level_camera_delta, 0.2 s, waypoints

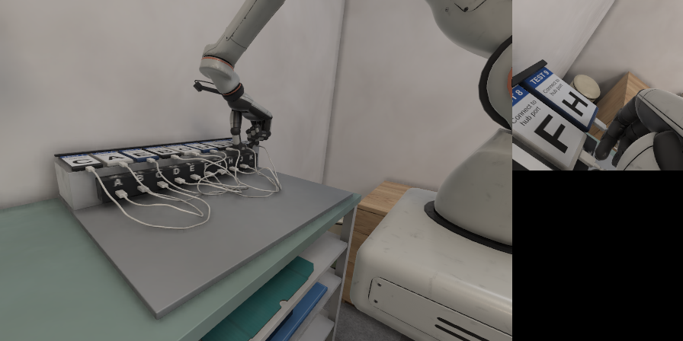R -21 159 821, 5 100 3, 66 -5 75, 4, tips 24 48 155, 25 85 157, 9 62 105, -14 57 93, -31 56 84. Base. Camera 254, 1 27 96, 100 -5 0

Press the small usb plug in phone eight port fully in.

R501499499500500500499t500501500i500499500m500500500r500500500l500500500 B500500500
